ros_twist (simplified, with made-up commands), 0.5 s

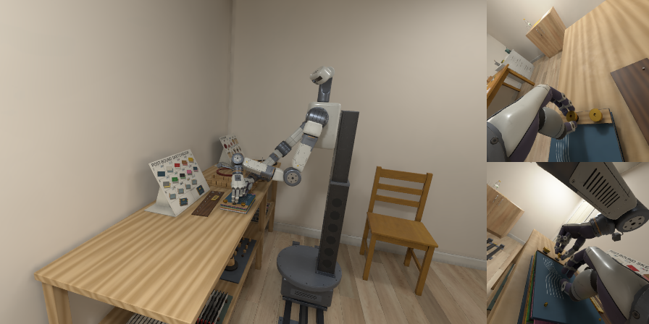R 431 312 49, 13 66 -74, 14 73 67, 9, tips 16 38 122, 24 61 125, 7 61 125, -10 40 66, -21 39 59. L 438 433 66, 0 0 -100, 43 -90 0, 16, tips 15 -30 125, 24 -61 126, 7 -60 125, -10 -43 56, -22 -42 51. Base. Camera 41 1583 590, 29 -93 -25, -95 -31 5

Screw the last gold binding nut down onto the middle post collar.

right_twist: {linear: {x: 0.000, y: 0.000, z: 0.000}, angular: {x: 0.00, y: 0.00, z: 0.00}}
right_gripper: {position: 0.040}
right_thumb: {thumb_x: 0.000, thumb_y: 0.002, thumb_z: 0.000}
right_index: {index_x: 0.000, index_y: 0.000, index_z: 0.000}
right_middle: {middle_x: 0.000, middle_y: 0.000, middle_z: 0.000}
right_ring: {ring_x: 0.000, ring_y: 0.000, ring_z: 0.000}
right_little: {little_x: 0.000, little_y: 0.000, little_z: 0.000}
left_twist: {linear: {x: 0.001, y: 0.001, z: -0.011}, angular: {x: 0.00, y: 0.00, z: 0.00}}
left_gripper: {position: 0.001}
left_thumb: {thumb_x: 0.003, thumb_y: -0.011, thumb_z: -0.006}
left_index: {index_x: 0.000, index_y: 0.004, index_z: -0.003}
left_middle: {middle_x: -0.002, middle_y: 0.005, middle_z: -0.002}
left_ring: {ring_x: 0.000, ring_y: 0.000, ring_z: 0.000}
left_little: {little_x: 0.000, little_y: 0.000, little_z: 0.000}
cmd_vel: {linear: {x: 0.000, y: 0.000}, angular: {z: 0.000}}
